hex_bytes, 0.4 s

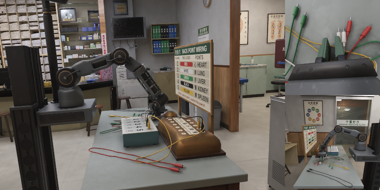R 56 360 1400, -19 60 77, 97 1 23, 15. Base. Camera 390, -1 16 99, 100 6 0

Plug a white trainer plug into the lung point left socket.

8C4803909800800800D85800800800
